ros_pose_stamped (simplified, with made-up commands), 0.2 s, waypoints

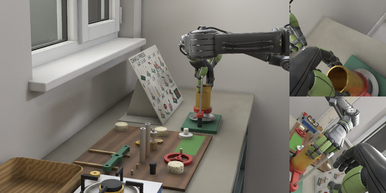R 549 -79 206, 11 58 -81, -15 81 56, 30, tips 15 25 124, 21 69 126, 4 69 125, -12 70 122, -28 72 109. L 488 51 154, 0 1 -100, -3 100 1, 52, tips 15 -11 125, 24 -77 125, 7 -79 125, -11 -42 56, -22 -42 51. Base. Camera -394 1657 588, 57 -78 -25, -80 -60 2
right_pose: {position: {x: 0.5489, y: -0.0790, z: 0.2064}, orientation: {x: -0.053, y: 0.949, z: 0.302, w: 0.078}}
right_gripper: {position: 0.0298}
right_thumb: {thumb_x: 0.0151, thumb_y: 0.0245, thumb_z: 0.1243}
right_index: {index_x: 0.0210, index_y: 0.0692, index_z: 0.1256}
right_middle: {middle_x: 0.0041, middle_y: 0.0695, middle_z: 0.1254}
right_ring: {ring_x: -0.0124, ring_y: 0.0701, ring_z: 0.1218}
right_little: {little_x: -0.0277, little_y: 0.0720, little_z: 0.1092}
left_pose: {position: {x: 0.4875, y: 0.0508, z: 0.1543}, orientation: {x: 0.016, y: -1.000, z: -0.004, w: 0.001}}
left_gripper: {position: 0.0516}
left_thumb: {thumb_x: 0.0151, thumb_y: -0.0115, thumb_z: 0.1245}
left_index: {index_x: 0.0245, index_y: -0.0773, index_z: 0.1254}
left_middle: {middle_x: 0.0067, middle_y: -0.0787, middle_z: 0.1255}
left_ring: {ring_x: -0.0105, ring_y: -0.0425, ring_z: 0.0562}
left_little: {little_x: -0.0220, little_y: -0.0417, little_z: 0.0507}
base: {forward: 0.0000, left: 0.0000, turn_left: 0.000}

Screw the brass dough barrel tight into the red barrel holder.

right_pose: {position: {x: 0.5487, y: -0.0790, z: 0.2065}, orientation: {x: -0.053, y: 0.949, z: 0.303, w: 0.077}}
right_gripper: {position: 0.0302}
right_thumb: {thumb_x: 0.0151, thumb_y: 0.0247, thumb_z: 0.1243}
right_middle: {middle_x: 0.0041, middle_y: 0.0697, middle_z: 0.1254}
right_ring: {ring_x: -0.0125, ring_y: 0.0700, ring_z: 0.1218}
right_little: {little_x: -0.0277, little_y: 0.0719, little_z: 0.1092}
left_pose: {position: {x: 0.4861, y: 0.0504, z: 0.1545}, orientation: {x: -0.210, y: -0.978, z: -0.004, w: 0.000}}
left_gripper: {position: 0.0370}
left_thumb: {thumb_x: 0.0156, thumb_y: -0.0355, thumb_z: 0.1210}
left_index: {index_x: 0.0227, index_y: -0.0663, index_z: 0.1232}
left_middle: {middle_x: 0.0065, middle_y: -0.0650, middle_z: 0.1222}
left_ring: {ring_x: -0.0103, ring_y: -0.0423, ring_z: 0.0564}
left_little: {little_x: -0.0212, little_y: -0.0409, little_z: 0.0511}
